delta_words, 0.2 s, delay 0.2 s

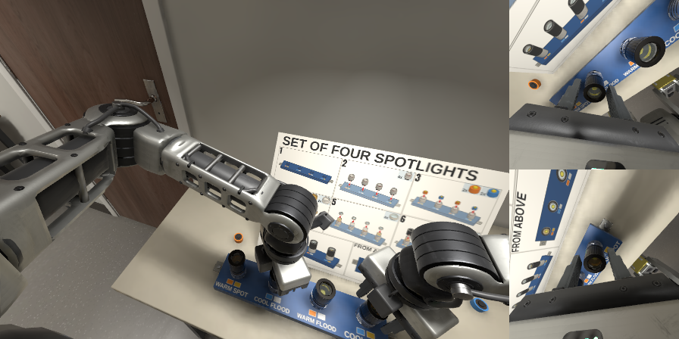R 219 436 106, 0 100 0, 38 0 -92, 48. L 48 435 164, 0 100 0, 27 0 -96, 48. Base. Camera 508, 0 67 74, 100 0 0

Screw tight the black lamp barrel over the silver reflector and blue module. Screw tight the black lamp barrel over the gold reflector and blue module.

R right 0 ccw 35 L right 0 ccw 35 B500500500
